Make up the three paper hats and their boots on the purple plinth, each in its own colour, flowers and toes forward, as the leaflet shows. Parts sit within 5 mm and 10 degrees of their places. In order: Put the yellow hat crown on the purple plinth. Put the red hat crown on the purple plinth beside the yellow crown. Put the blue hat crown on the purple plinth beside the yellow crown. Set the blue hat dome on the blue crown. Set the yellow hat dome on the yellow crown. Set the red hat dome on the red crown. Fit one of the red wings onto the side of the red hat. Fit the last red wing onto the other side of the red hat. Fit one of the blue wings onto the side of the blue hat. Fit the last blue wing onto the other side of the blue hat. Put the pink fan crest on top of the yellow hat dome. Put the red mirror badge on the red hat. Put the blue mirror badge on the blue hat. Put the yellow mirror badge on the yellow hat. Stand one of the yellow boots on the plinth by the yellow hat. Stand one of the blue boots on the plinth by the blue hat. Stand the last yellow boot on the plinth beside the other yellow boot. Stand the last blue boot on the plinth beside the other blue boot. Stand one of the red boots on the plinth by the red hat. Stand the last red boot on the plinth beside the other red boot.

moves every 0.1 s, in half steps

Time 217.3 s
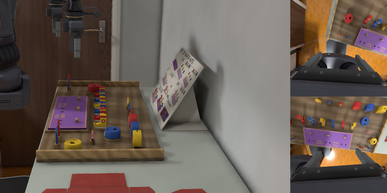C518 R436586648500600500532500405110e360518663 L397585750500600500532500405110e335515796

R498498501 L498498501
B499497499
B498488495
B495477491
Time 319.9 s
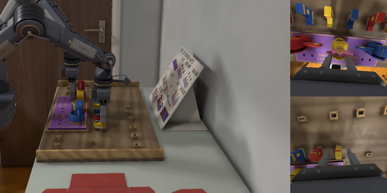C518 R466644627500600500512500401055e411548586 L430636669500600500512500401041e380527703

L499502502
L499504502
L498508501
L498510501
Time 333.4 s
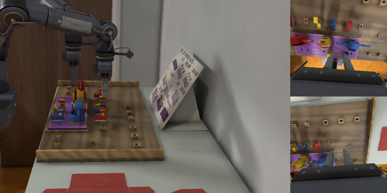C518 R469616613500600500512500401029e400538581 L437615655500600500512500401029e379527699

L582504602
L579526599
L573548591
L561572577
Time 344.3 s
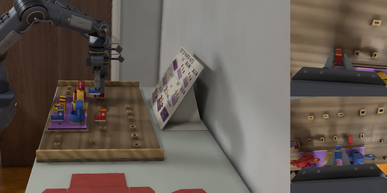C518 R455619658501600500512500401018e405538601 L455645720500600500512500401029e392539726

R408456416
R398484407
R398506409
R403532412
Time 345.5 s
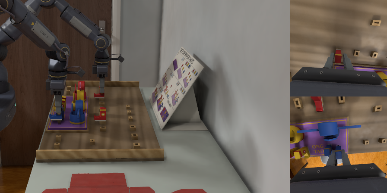C518 R424639628500600500512500401018e387528582 L455645720500600500512500401029e392539726

hold
R498498499
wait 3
R499498502
R502500501
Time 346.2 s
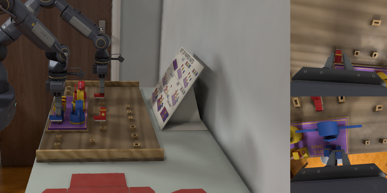C518 R424640628500600500512500401018e387529583 L455645720500600500512500401029e392539726

R502500501
R502502501
R500506500
R498508499
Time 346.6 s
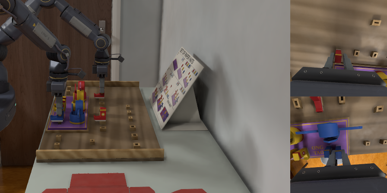C518 R425640629500600500512500401018e388529583 L455645720500600500512500401029e392539726

R496510499
R498510501
R498510501
R498508499
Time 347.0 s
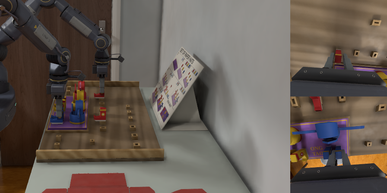C518 R424643629500600500512500401018e390530583 L455645720500600500512500401029e392539726

R498506499
hold
R498498499
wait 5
R498500499500500500511 L498498499500500500486
hold
hold
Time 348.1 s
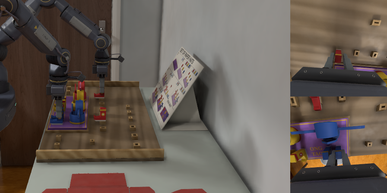C518 R424643628500600500512500401018e390530583 L455644720500600500512500401029e392539726

hold
hold
R498498501
R498488501 L498492499
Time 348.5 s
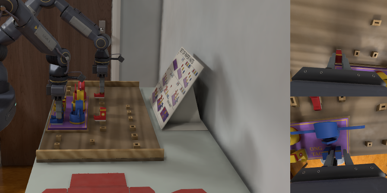C518 R424643628500600500512500401029e390530583 L455645720500600500512500401018e392539726

R498464501 L498476499
R510436503 L496452499
R533416514 L494428498
R565420528 L487412496
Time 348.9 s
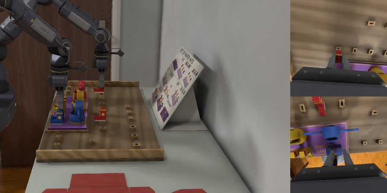C518 R427632630500600500512500401029e385527582 L455636720500600500512500401018e388536726

R594444541 L473398492
R613474547 L452396486
R621500551 L423412477
R612524546e591562546 L402444473
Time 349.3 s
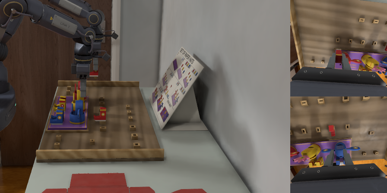C518 R449625639499600500512500401029e398533589 L446616716500600500512500401018e374526726

R593552538e584568542 L386474468
R567570526e567562535 L384508467
R536576513e547548525 L393544468
R515568505e530534513 L411570475
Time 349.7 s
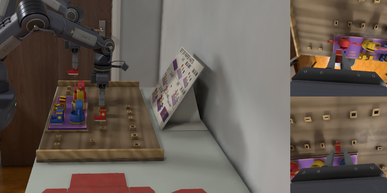C518 R464637645499600500512500401029e411546597 L424617710500600500512500401018e358519728

R502552501e517524505 L439584482
R498532499e510514501 L464586489
L483574495
L490558499
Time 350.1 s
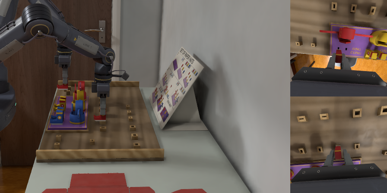C518 R464644645500600500512500401029e414549597 L415634707500600500512500401018e363520727

L494538500
L498524499
L498510499
hold
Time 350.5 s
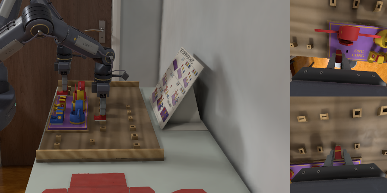C518 R464644645500600500512500401029e414549597 L415640707500600500512500401018e367522726

hold
hold
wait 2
L502498501
L501500502
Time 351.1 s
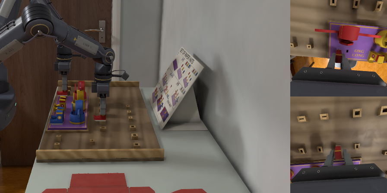C518 R464644645500600500512500401029e414549597 L415640707500600500512500401018e367522726

L499502502499500502500
L498504499
L498506499
L498508499
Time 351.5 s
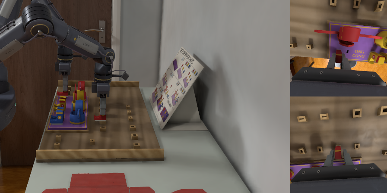C518 R464644645500600500512500401029e414549597 L415641707499600500512500401018e368522726

L498510499
L498510499
L498510499
L498508499
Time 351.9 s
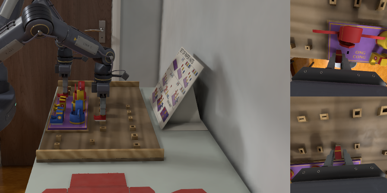C518 R464644645500600500512500401029e414549597 L415643707499600500512500401018e370523725

hold
hold
hold
R498500499501500498485 L498500499498500499511
hold
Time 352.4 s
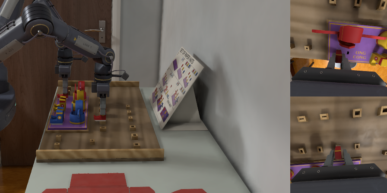C518 R464644645500600500512500401029e414549597 L415643707499600499512500401018e370523725

R498498499
hold
hold
hold
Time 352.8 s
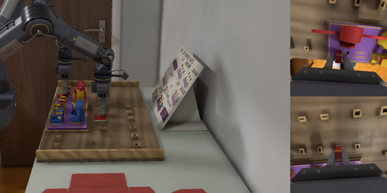C518 R464644645501600500512500401018e414548597 L415644707499600499512499401029e370523725

R498492499 L498490501
R498474499 L499466502
R498448499 L500440500
R495418503 L498418499
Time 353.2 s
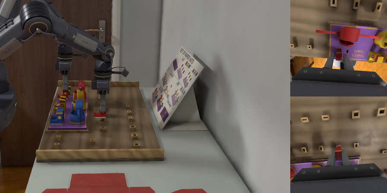C518 R464639645501600500512500401018e412546597 L415637708499600499512499401029e365521727

R488396511 L495412509
R476386524 L491428537
R461388539499500502500 L488448569502500501500
R445398559e470468518 L481464599
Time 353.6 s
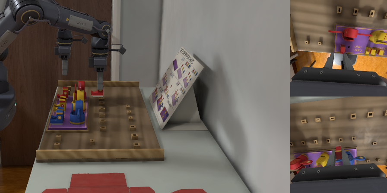C518 R460617650501600501512500401018e404537598 L414622715499600499512499401029e352519731

R430422573 L479474611
R419444589 L479478613501500498500
R413468595 L481480599
R410486598 L482484580
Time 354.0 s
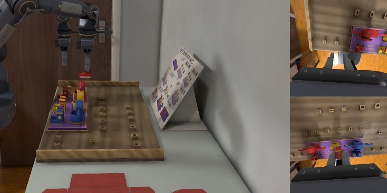C518 R444605667500600500512500401018e399532604 L410618737500600499512499401029e342518736

R412504597 L488488561
R413524595 L492492541
R417544588 L495494524
R423568581e513518562 L497496510
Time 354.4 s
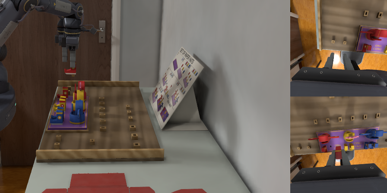C518 R426609687500600500512500401018e397531616 L408616747500600500512499401029e340519736

R439588565e520528560
R460598542e522532552
R474598525e522532544
R488584511
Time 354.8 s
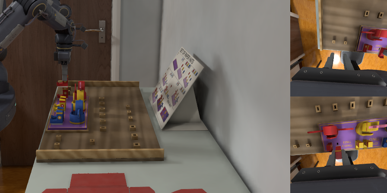C518 R417628697500600500512500401018e401537628 L408616747500600500512500401029e340519736

R493568504
R496544501500500500500
R498526499
R499512498
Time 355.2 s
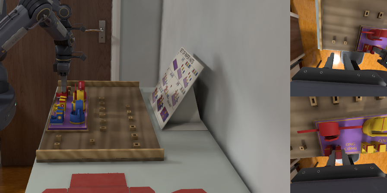C518 R416639698500600499512499401018e404541632 L408616747500600500512500401029e340519736

hold
hold
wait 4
R501498496
hold
